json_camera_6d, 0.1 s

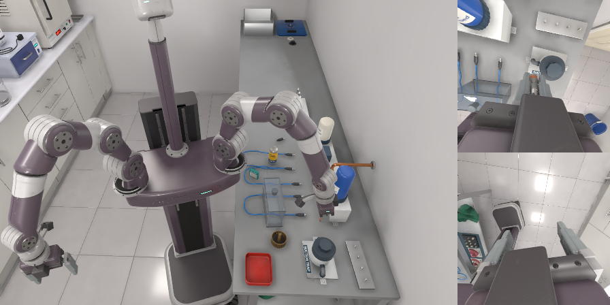R -527 371 934, 1 70 71, -96 20 -18, 94. L 357 238 1139, 22 68 70, 0 71 -70, 19. Base. Camera 1197, -1 -71 -71
{"right": {"position": [-0.527, 0.371, 0.934], "rotation": [0.267, 0.686, -0.676, -0.964, 0.198, -0.180], "gripper": 0.094}, "left": {"position": [0.357, 0.238, 1.139], "rotation": [0.976, -0.154, -0.155, 0.001, 0.714, -0.701], "gripper": 0.019}, "base": [0.000, 0.000, 0.000]}

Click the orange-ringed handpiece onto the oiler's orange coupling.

{"right": {"position": [-0.528, 0.366, 0.936], "rotation": [0.267, 0.683, -0.680, -0.964, 0.196, -0.181], "gripper": 0.094}, "left": {"position": [0.356, 0.233, 1.142], "rotation": [0.976, -0.155, -0.154, 0.001, 0.709, -0.705], "gripper": 0.000}, "base": [-0.035, 0.012, 0.014]}
